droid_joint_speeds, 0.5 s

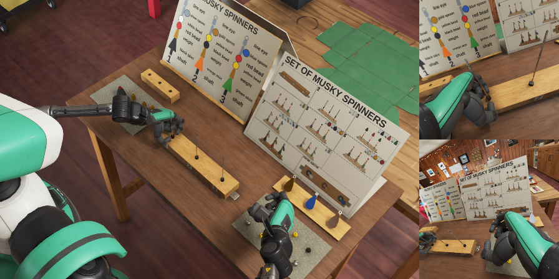R joints 61 88 -77 110 -44 17 -173, 490 -264 154, 12 81 -58, 99 -15 1, 11, tips 18 28 106, 18 65 107, 6 43 74, -10 40 66, -22 39 60. L joints 32 43 -46 107 30 -56 62, 523 117 26, 7 -36 -93, -100 -8 -4, 13, tips 18 -26 105, 18 -65 108, 6 -43 74, -10 -40 65, -22 -40 59. Torso joints 312. Base. Camera -10 -590 1181, 42 43 -80, 72 -69 1

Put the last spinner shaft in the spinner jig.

[0.00, 0.00, 0.00, 0.00, 0.00, 0.00, 0.00, 0.89, 0.000, 0.000, 0.000, 0.000, 0.000, 0.000, 0.000, 0.000, 0.000, 0.000, 0.000, 0.000, 0.000, 0.000, 0.000, 0.02, 0.14, 0.09, 0.15, 0.14, -0.09, -0.03, 0.88, 0.002, -0.008, 0.001, 0.000, 0.000, 0.000, 0.000, 0.000, 0.000, 0.000, 0.000, 0.000, 0.000, 0.000, 0.000, 0.000, 0.000, 0.000, 0.000]
